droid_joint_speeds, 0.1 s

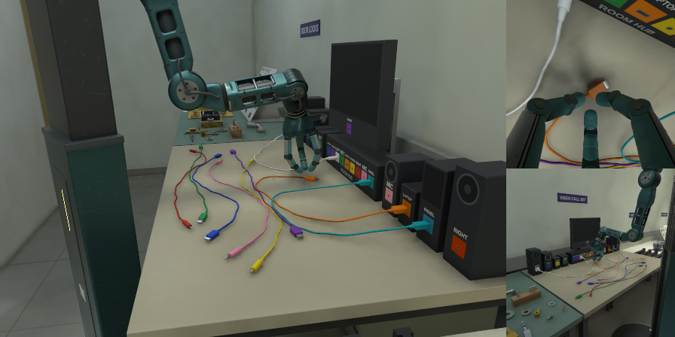R joints 28 4 94 32 -83 98, 426 -142 890, 6 -18 -98, -64 -76 10, 17, tips 0 -17 153, 14 8 153, -15 9 153. Torso joints 824. Base. Camera -306 -849 1210, 58 75 -30, 79 -62 -3

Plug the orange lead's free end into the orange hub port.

[0.23, 0.23, -0.38, 0.35, -0.23, -0.13, 0.88, 0.000, 0.000, 0.000, 0.000, 0.000, 0.000, 0.000, 0.000, 0.000, 0.000, 0.000, 0.000, 0.00]
